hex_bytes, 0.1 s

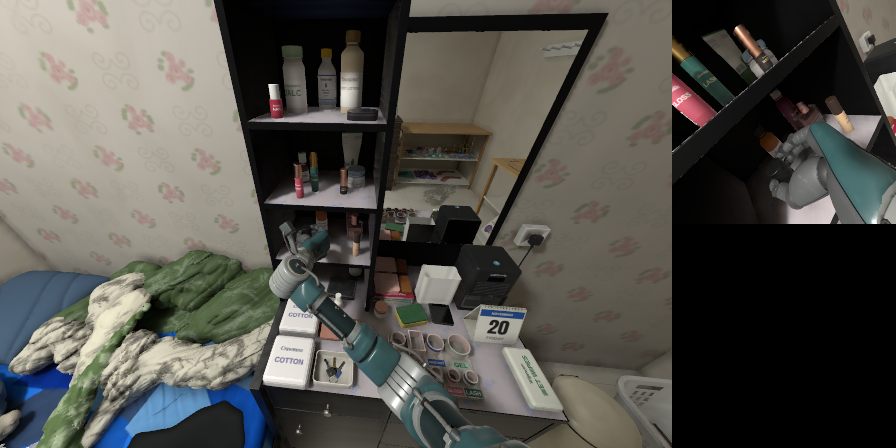R -86 405 557, -41 26 88, 91 0 42, 22, tips 15 26 124, 24 63 126, 7 64 125, -10 40 61, -21 39 55. Base. Head -15 34. Camera 978, 0 56 83, 100 0 0

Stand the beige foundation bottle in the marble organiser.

800800800800800800EB68008008008008008008008008008008017F27F87FD7EC800800800800800
